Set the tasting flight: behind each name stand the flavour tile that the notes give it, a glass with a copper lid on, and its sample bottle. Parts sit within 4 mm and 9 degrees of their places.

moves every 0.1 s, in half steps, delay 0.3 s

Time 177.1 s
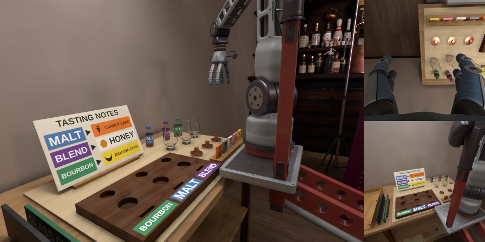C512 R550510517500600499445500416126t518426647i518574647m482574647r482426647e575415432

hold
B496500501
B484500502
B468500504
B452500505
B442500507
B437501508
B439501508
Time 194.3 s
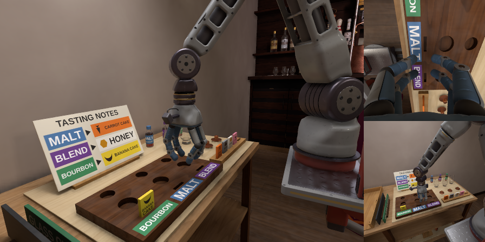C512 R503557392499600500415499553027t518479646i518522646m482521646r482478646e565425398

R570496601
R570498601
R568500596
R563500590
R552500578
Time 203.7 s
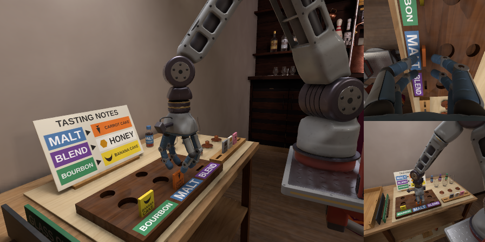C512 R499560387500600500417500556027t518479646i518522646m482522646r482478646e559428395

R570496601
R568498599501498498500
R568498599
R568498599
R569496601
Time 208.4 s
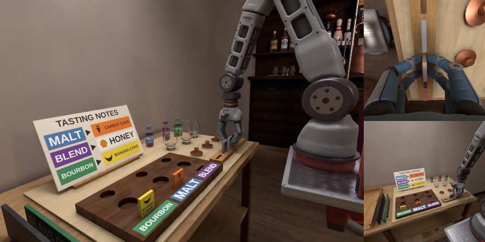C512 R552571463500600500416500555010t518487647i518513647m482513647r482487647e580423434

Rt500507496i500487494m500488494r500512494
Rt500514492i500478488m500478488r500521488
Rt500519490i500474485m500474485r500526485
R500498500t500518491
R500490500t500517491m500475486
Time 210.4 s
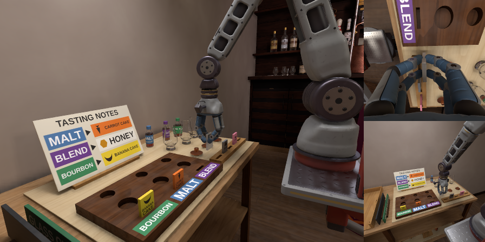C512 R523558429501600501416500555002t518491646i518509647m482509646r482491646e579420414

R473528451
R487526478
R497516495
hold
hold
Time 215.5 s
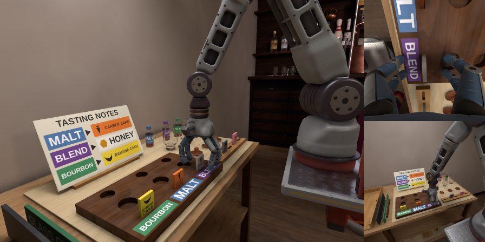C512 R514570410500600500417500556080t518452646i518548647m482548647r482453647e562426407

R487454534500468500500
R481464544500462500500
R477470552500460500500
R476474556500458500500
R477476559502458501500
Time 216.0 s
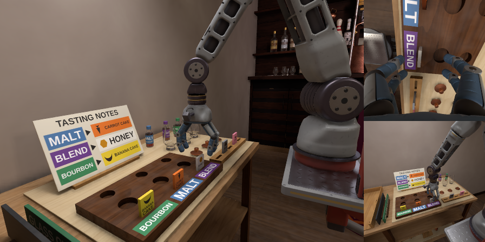C512 R512559414500600500408500540080t518452646i518548647m482548647r482453647e569423408

R475478560502458501500
R475478560503460500500
R474480562501460498500
R472478561500460500500
R471480562500458500500
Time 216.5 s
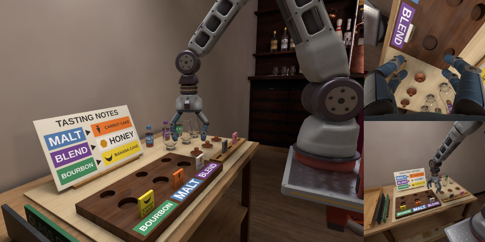C512 R506553429500600500400500505080t518452646i518548647m482548647r482453647e570423413

R474480562502458501500
R474482562503458500500
R474482562502460501500
R471486562500460500500
R473488563500460500500
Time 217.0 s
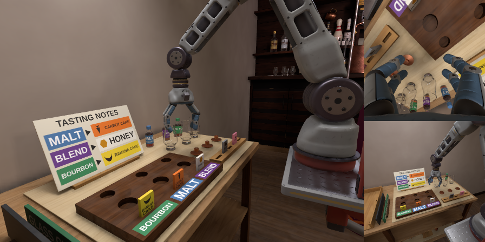C512 R499548444500600500405500470080t518452646i518548647m482548647r482453647e567425419

R471492562501458498500
R473496563503458500500
R471500562502460501500
R473500563502460501500
R474502556500462500500
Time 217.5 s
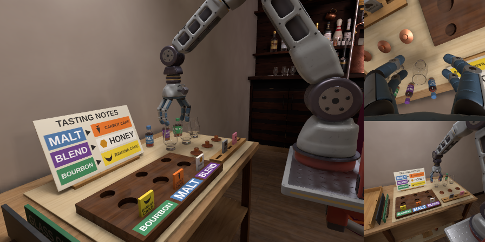C512 R492545460500600500421500439080t518452646i518548647m482548647r482453647e563428426

R481500544500470500500
R487502528500482500500
R494500513502492501500
hold
hold
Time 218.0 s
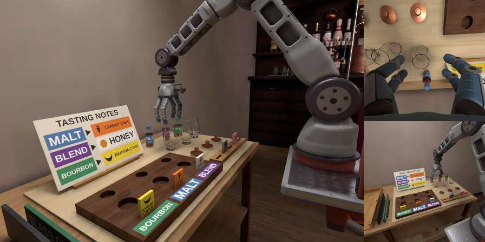C512 R486545473500600499443500418080t518452646i518548647m482548647r482453647e557434433

hold
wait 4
R501500498
hold
hold
hold
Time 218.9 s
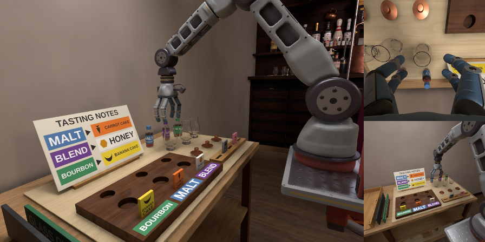C512 R485545474500600500445500417080t518452646i518548647m482548647r482453647e556434434

R502510504500510500500t500504500i500498500m500497500r500503500
R502524507500520500500t500506500i500496500m500495500r500505500
R504544508498530499500i500496500r500505500
R502556507498534499500t500501500i500499500m500499500r500501500
R502572504500528500500t500506500i500492500m500492500r500509500
R500578500500516500500t500501500i500499500m500499500r500501500
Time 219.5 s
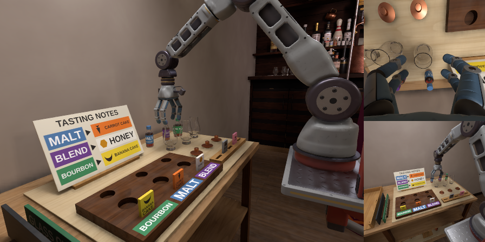C512 R486548475500600500438500422073t518456646i518545647m482545647r482456647e556435435

R500578500500508500500t500503500i500496500m500496500r500504500
R500566500t500498500i500501500m500502500r500497500
R500546500
R500530500
R500514500
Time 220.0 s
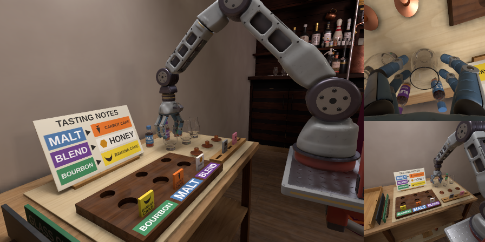C512 R486566475500600500425500434065t518460646i518541647m482540647r482460647e549441439

hold
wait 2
Rt500504500i500497500m500497500r500504500
Rt500507500i500493500m500493500r500507500
Rt500510500i500490500m500490500r500510500
Rt500511500i500489500m500488500r500511500
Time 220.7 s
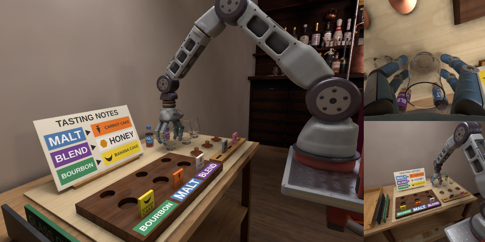C512 R486571475500600500425500434067t518459646i518541647m482542647r482458647e546445441

Rt500502499i500496499m500496499r500504499
Rt500508498i500487497m500488497r500511497
Rt500514496i500478494m500478494r500521494
Rt500518496i500475493m500475493r500525493
R500494500t500517496r500524494
R500484500m500477494
R498470490500498500500
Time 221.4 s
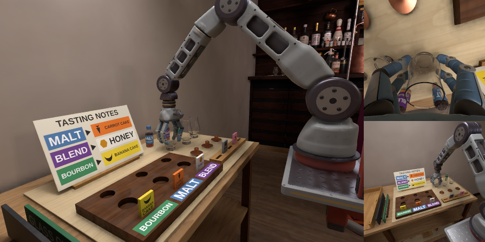C512 R486571475500600500425500434050t519467646i518533646m482533646r482467646e546445441

R493460471500496500500
R488456440500494500500
R483462412500494500500
R478472393500492500500
R477482381500492500500
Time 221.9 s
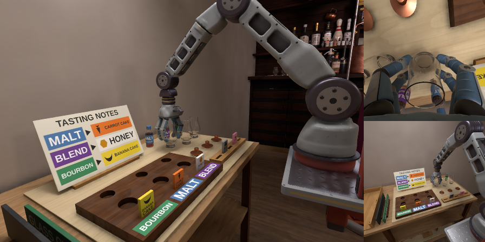C512 R486566473500600500426500433049t519468646i518533646m482533646r482468646e548442438

R477488378500492500500
R477492378500492500500
R476494380500492500500
R477494378498492499500
R477494378497492500500
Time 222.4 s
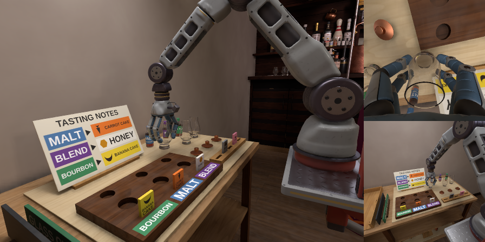C512 R481560447500600500430500428049t519468646i518533646m482533646r482468646e549436424

R477494378497494500500
R477494378499494502500
R477496378500492500500
R477494378500492500500
R477496378498492499500
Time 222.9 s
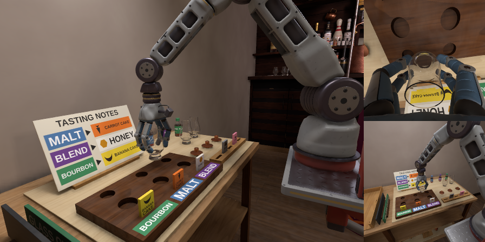C512 R475559417500600500435500424049t519468646i518533646m482533646r482468646e547436410

R477494378497492500500
R477498378499492502500
R479504385499492502500
R481514398500492500500
R487524426
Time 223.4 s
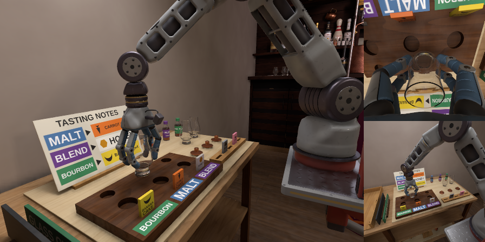C512 R469558387501600500440501420049t519468646i518533646m482533646r482468646e544438395

R492526457499496502500
R496522483
hold
hold
hold
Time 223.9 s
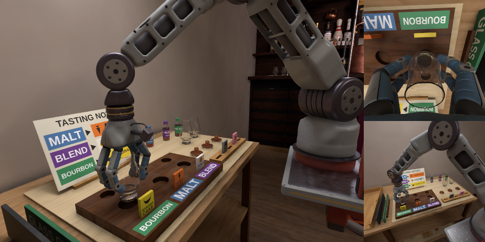C512 R465561365500600501445501417049t519468646i518533646m482533646r482468646e539444384

hold
hold
R500502503
R499504504500500497500
R499504504
R497504503
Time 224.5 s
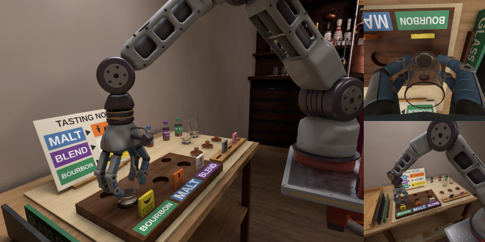C512 R465563364500600500445500416049t519468646i518533646m482533646r482468646e539445384

R500506503
R500512503
R502512501
R500512500
R498512499
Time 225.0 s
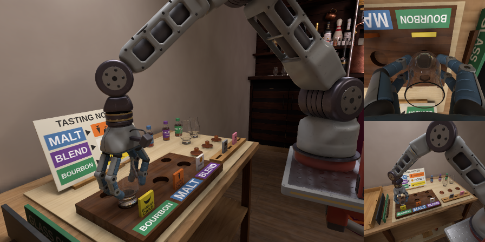C512 R464564365501600500445500416049t519468646i518533646m482533646r482468646e538446384

R500512500
R500512500
R500510500
R500508500
hold
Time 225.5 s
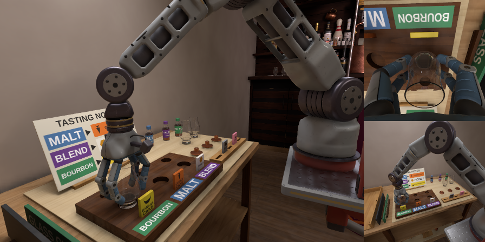C512 R464568365501600500445500416049t519468646i518533646m482533646r482468646e536447384

hold
R500502500t500508499i501488498m501488498r501512498
Rt499500500i500499500m500499500r500501500
Rt500499500i500501500m500501500r500499500
hold
Rt500499500i500501500m500501500r500499500
hold
Rt500495500i500504500m500505500r500496500
Rt500491500i500509500m500509500r500491500
Rt500488500i500512500m500512500r500488500
Rr500490500
